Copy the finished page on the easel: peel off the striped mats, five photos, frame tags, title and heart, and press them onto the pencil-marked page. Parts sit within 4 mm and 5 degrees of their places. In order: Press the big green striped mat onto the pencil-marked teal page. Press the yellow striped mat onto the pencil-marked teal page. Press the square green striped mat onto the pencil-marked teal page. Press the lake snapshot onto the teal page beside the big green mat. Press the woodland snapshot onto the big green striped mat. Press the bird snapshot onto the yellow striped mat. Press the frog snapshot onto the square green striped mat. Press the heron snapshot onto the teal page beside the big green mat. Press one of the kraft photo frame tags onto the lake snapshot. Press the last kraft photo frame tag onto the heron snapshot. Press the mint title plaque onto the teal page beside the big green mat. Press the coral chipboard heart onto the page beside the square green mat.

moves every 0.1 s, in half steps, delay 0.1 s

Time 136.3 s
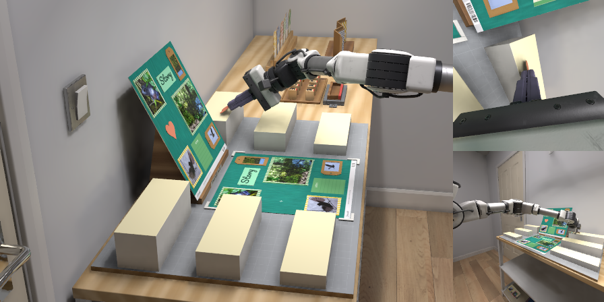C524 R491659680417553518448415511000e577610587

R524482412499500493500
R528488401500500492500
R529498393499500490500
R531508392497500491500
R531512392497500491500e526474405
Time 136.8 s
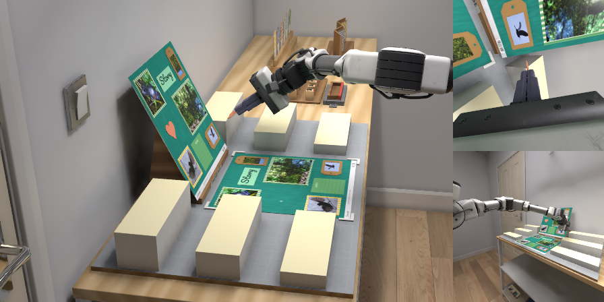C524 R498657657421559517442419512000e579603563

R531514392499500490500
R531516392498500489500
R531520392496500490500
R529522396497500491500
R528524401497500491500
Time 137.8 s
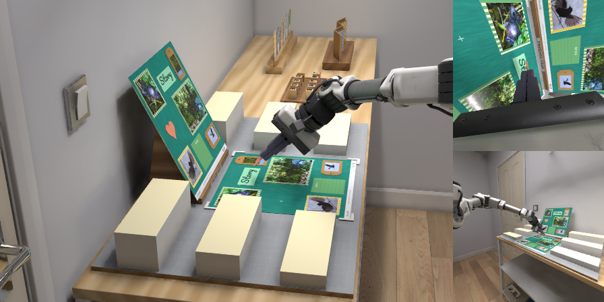C524 R512668606430570515432429515000e599597524

R524536417499500493500
R521532429499500493500
R516526444
R510516466
R505506487499500499500
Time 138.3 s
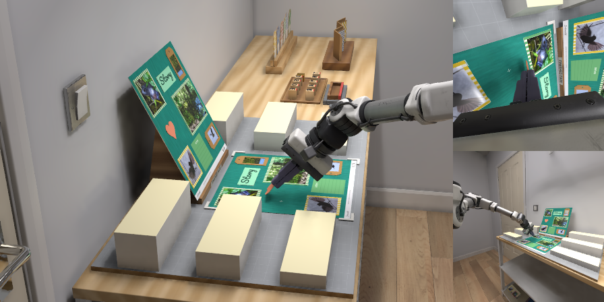C524 R517676588434574514428432516000e608598514

R500500500
hold
hold
R500508500
R500518500500498497500
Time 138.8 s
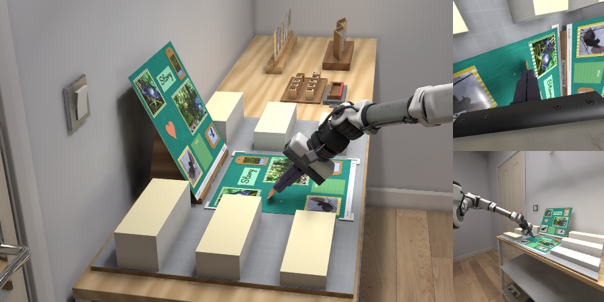C524 R517677587434574514428433516000e608598514

R501518499496498484500
R503512497494500473500e481472529
R506508497491500464500e478482529
R509510497491500464526e478496523
R509512497494500476500
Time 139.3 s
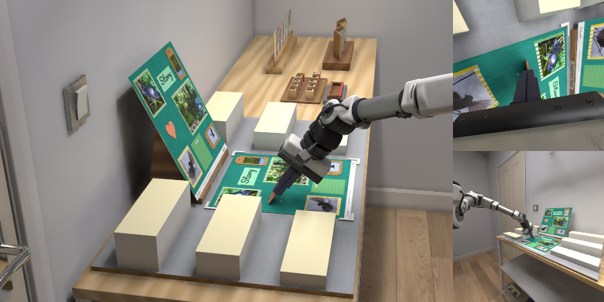C524 R517678587448585510417447518000e604595520

R509512497496500487500
hold
hold
hold
hold
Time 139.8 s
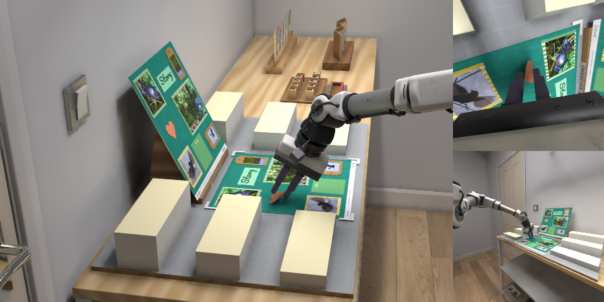C524 R518680587455589509413454519026e603595520

hold
hold
R500502500499500493500
R501502501496500484500
R501502501495500474500
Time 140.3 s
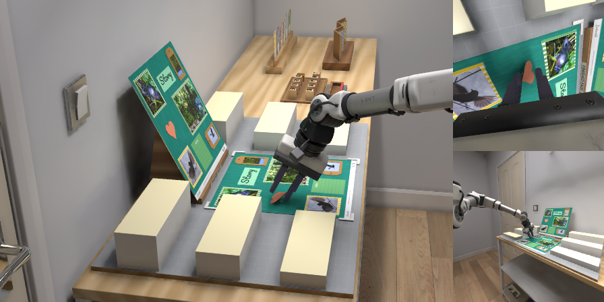C524 R518680587458590508412457519026e601595522

R501504499494500470500
R503504497493500469500
R504504499493500469500
R504504499493500469500
R504504499493500469500
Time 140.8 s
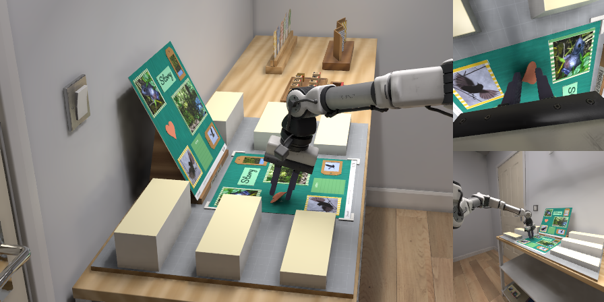C524 R519680587482598503404482520026e594598529

R503504500494500473500
R501502499496500481500
R501502499497500491500
hold
hold
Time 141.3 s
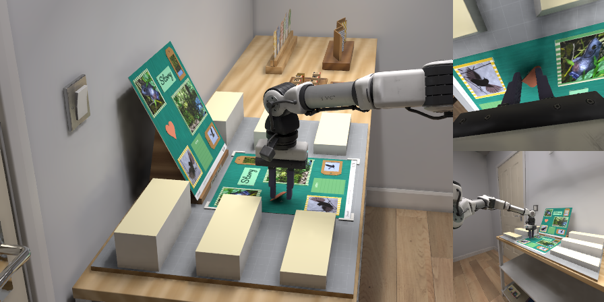C524 R520681587499600499402499521026e590601534

hold
hold
R499498501503508506500
R497498503504516513500
R497496503506522519500
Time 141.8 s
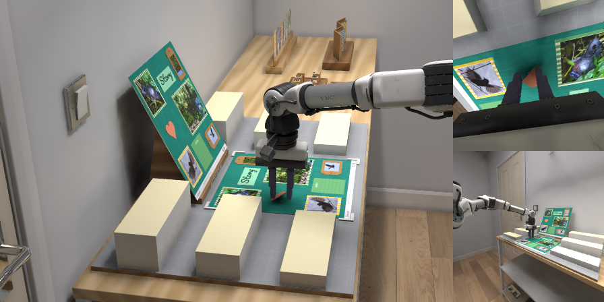C524 R519681587496600500403496524026e592600533

R498496504509524524500
R498496504512524527500
R498496504512522530500
R500496503514520530500
R500496503516516532500
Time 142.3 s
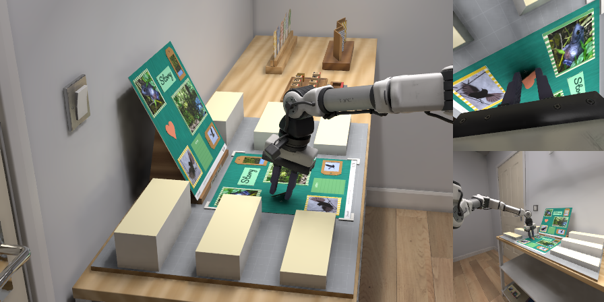C524 R519680588475596510413473541026e600600522

R500496503519514532500
R498494504519512532500
R499494501519510532500
R500494500519506532500
R501496501517504528500
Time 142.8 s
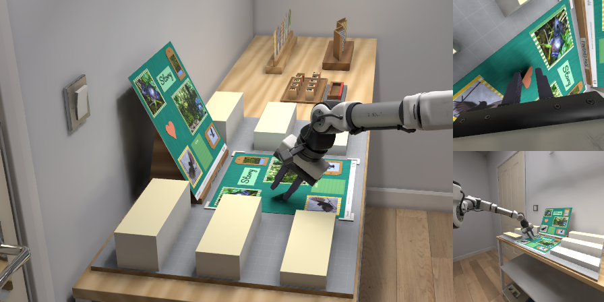C524 R519679588452583528429445544026e610605511

R501496501513504520500
hold
R500498500503500503500
hold
R500500500500500500474
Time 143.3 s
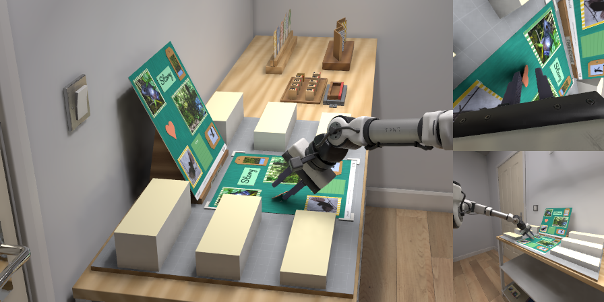C524 R519679589444575535437433540026e614608507

hold
hold
hold
hold
hold
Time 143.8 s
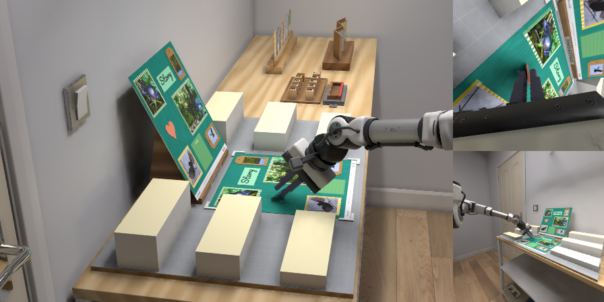C524 R519679588444575535437433540000e614608507

R500496500
R500488500
R500484500500496500500
R496490498500488500500
R494498497500478500500
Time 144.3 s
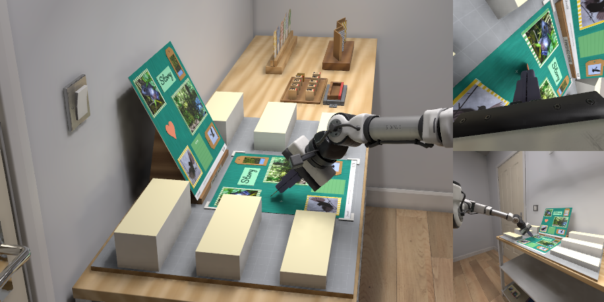C524 R519676588443575534437433539000e614607507

R493502498500472500500
R493500498500468500500
R493500498500466500500
R494500497500470500500
R497500497500476500500
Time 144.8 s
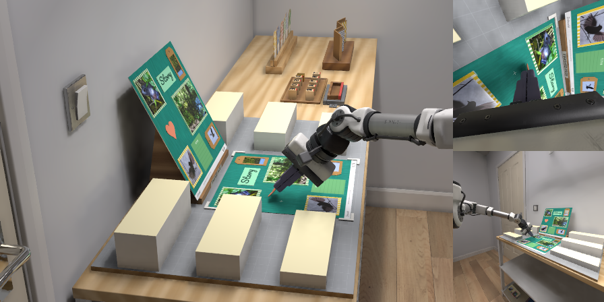C524 R517676588436575519429433522000e611612509

R499498499500486503500
hold
R500500500500498500500
hold
hold
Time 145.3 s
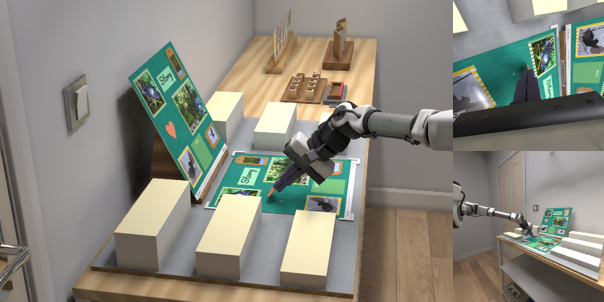C524 R517676588434574513427433515000e610613510

R499502499490492501500
R500504497481484504500
R501504499476480503500e462484535
R502504496477480505500
R500508497484486504500
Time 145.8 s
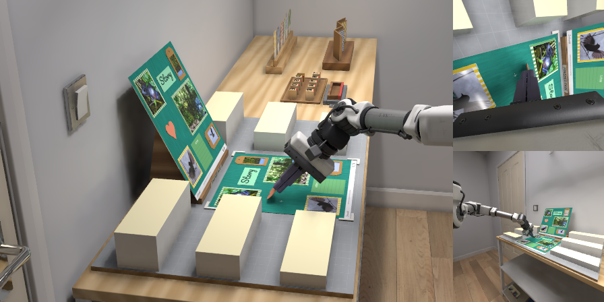C524 R517677587432573497427433516000e603610516

R499514499493494498500
R499512499498496486500
R501506499498494474500
R503504500498494466500
R506506500500494465500
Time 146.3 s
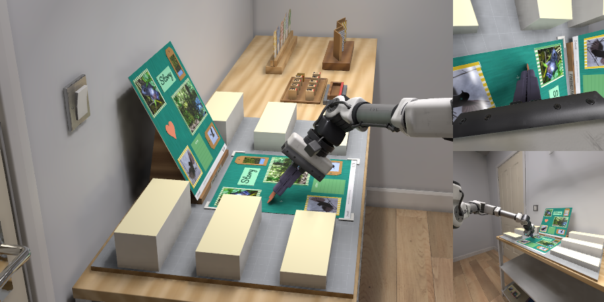C524 R517678587440579489420442514000e599608521

R507508499500494465500
R507510499498492463500
R507512499500492462500
R507514499500492462500
R509516497500494459500
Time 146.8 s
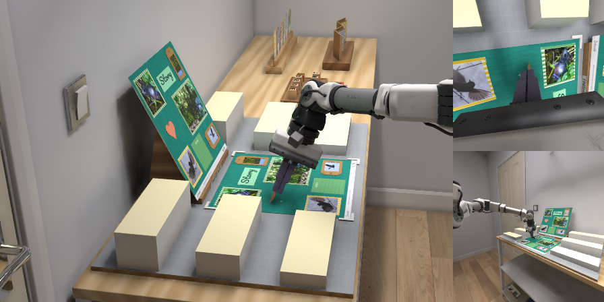C524 R517677587465592486407466509001e594606528

R509516497500494459506
R509518497500492459506
R509518497500492462506
R509518497498496472506
R504516496499498484506
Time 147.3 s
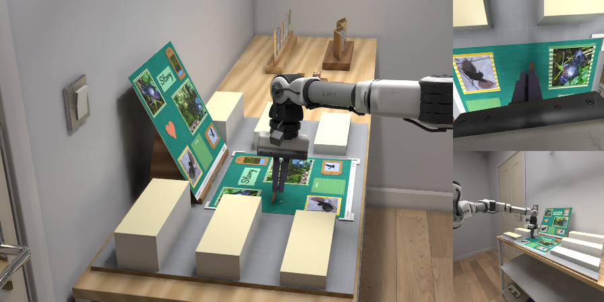C524 R518677587493599485400494504005e588608536

R504516496500500494506
R503516497500500497506
hold
R502514496499500496506
hold
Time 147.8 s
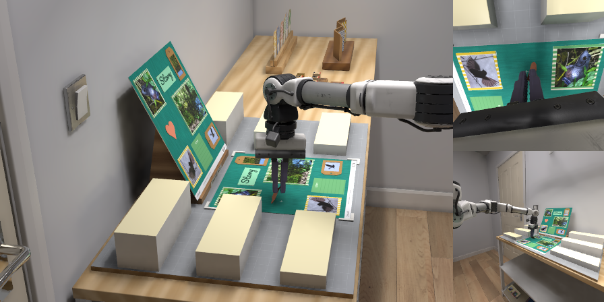C524 R518678587496599485400496504006e588609537

hold
R501516499500500497520
hold
R500502500
hold
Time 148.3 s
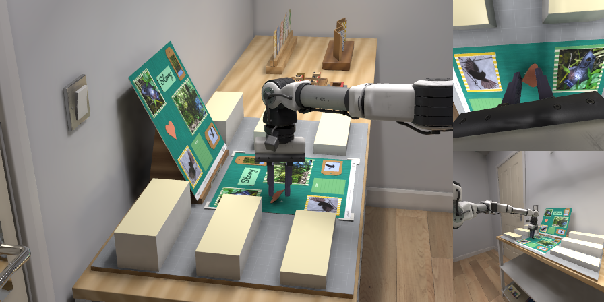C524 R518680587498599485400498504026e587610537

hold
R501504499
R503506497
R506508497
R506508497499500499500
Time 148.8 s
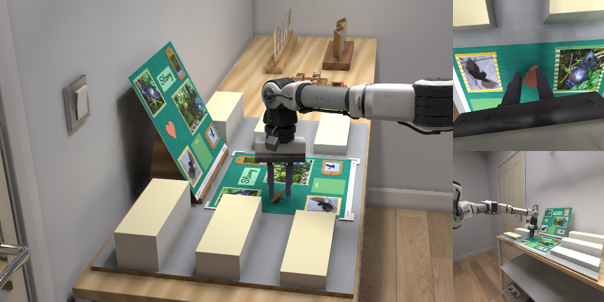C524 R519680587498599485400498504026e588610536

hold
hold
hold
R501500499501490499500
R503502497501480499500
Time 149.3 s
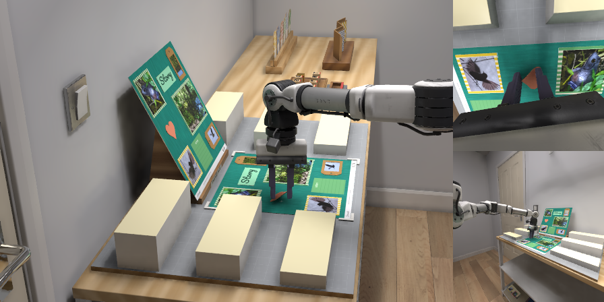C524 R519681586498599484400499504026e588610536

R502502496500476500500
R502502496500478500500
R500500497500486500500
hold
hold
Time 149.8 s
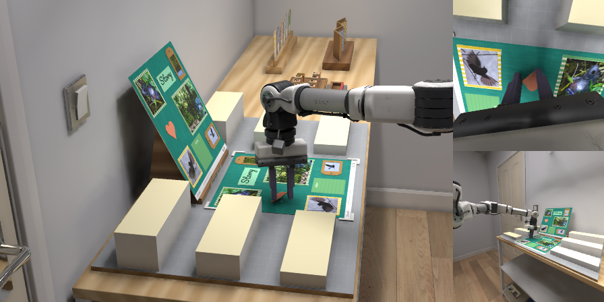C524 R520681585501599485401499487026e587610536

R503500506504498502500
R504500513508496503500
R502500517514496503500
R501500518517496503500
R501500518515496502500
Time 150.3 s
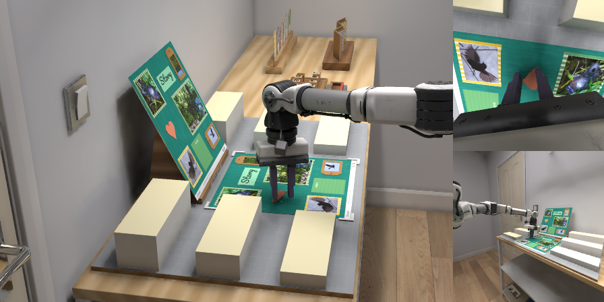C524 R520681588500600491401499485026e589612534

R499500517513496502500
hold
R497500503504498502500
R493500498
R487500498
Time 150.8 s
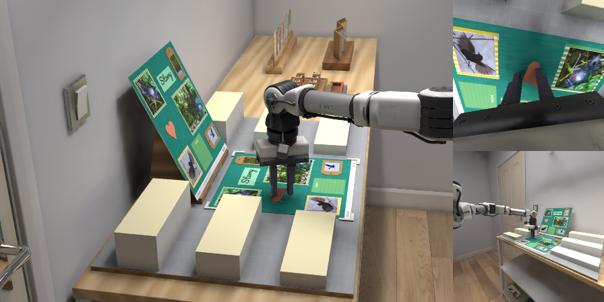C524 R520681591499600499402498482026e589613533

R483500497
R486502497
R492500497
R497500500
hold
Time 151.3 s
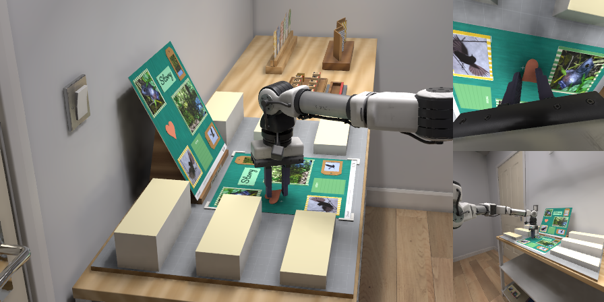C524 R517681590499600499402499482026e588614534

hold
hold
hold
R504500502
R508500503
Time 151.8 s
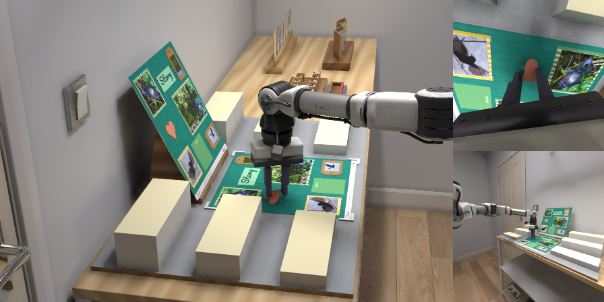C524 R517681590498600499402498482026e588614534

R507500502
R506500497500502497500
R504500493500512497500
R506500492500524500500
R506500492500528500500
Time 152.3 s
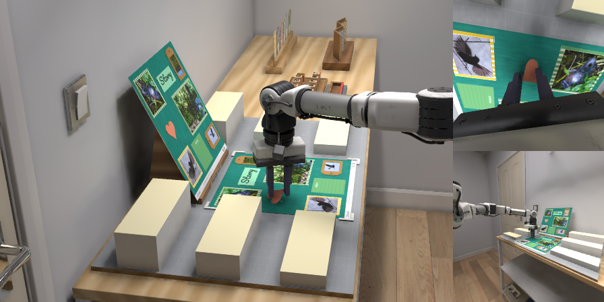C524 R519681590500600499401499487026e589614533

R504500493500526500500
R503502494500522500500
R503502494500522500500
R503500492500526500500
R502500490500528500500
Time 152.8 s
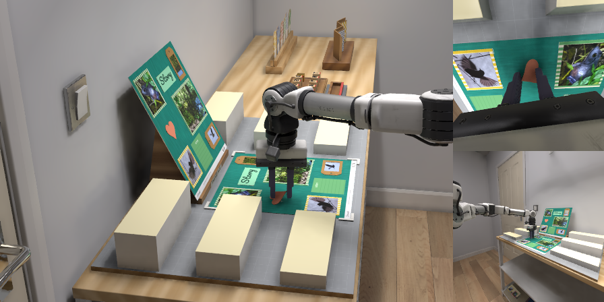C524 R520681588499600499400499509026e590614531

R500500494500520500500
hold
R500500500500502500500
hold
hold
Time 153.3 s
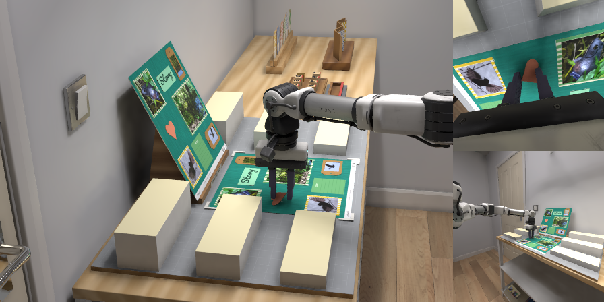C524 R520681587499600499402499521026e591614530

R496500501500512500500
R494500503500522500500
R493500504500528500500
R493500504500526500500
R494498503500516500500
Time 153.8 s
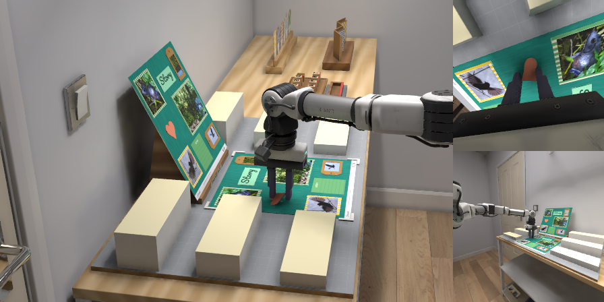C524 R519681587499600499406499535026e590614532

R499498501500508500500
R503500500
R507500499
R507500499
R507500499
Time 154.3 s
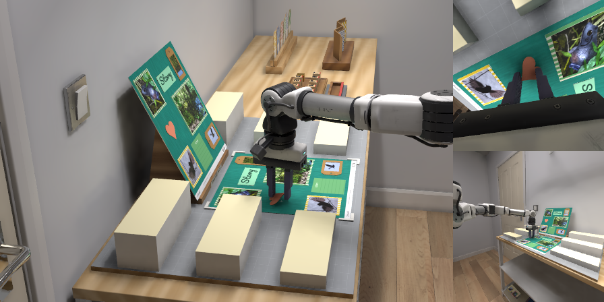C524 R519681587499600499408499540026e590614531

R506500500
hold
hold
hold
R500500497500486500500
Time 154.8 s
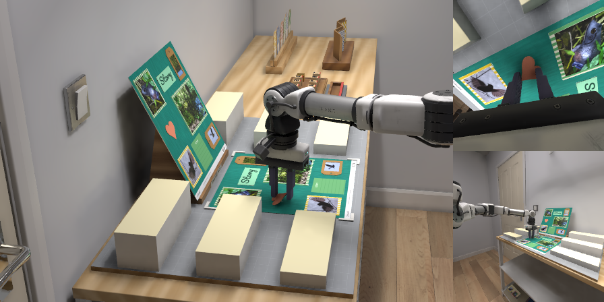C524 R520681587499600499408499540026e591614531

R499500496500470500500
R499500493500462500500
R499500493500462500500
R499502493500462500500
R500502494500462500500
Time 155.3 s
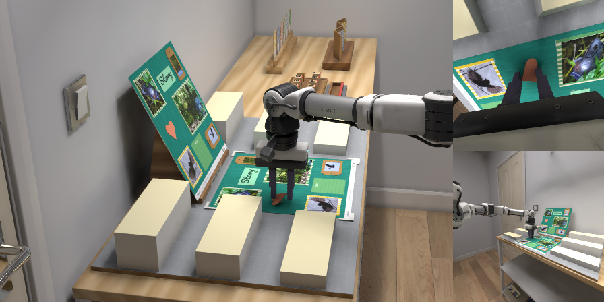C524 R520681586499600499401499515026e591614530

R502500493500462500500
R502500493500462500500
R499500493500464500500
R496500496500466500500
R492500500500478500500
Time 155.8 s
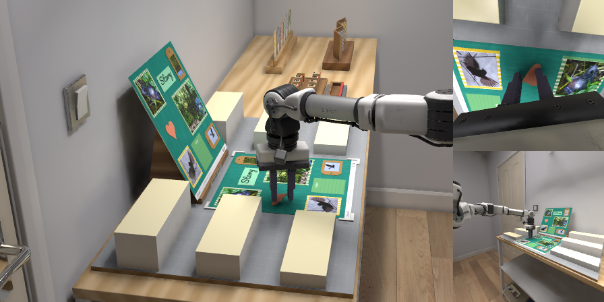C524 R520681584499600499401499483026e591613530

R490500504500490500500
R493500504
R497500506
R504500504
R508500503
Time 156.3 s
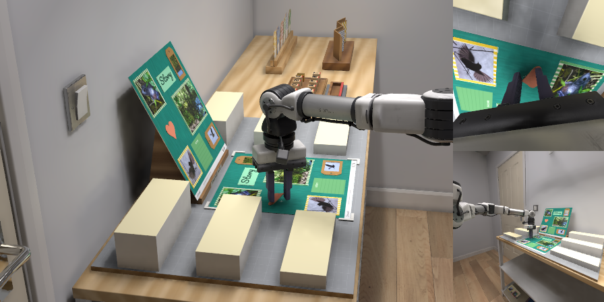C524 R518681585499600499403499475026e590613531

R510500499
R510500499
hold
R503500500
hold
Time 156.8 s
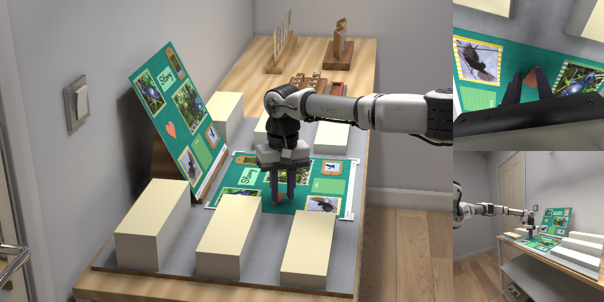C524 R520681585499600499403499476026e591613530

hold
R497500500500512500500
R494498500500522500500
R490500501500518500500
R490500501500508500500
R494500503
